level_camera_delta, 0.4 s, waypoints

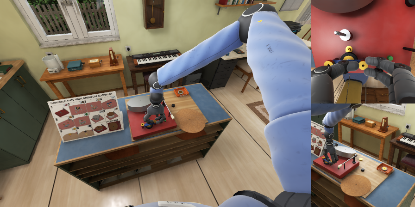R -7 736 526, -4 100 1, 97 4 23, 13, tips 0 -22 158, 15 14 159, -15 13 159. Base. Head -7 46. Camera 1686, 0 72 69, 100 0 0

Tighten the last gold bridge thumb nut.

R501500500497592501487t500507497i500493497m500495498 B500500500
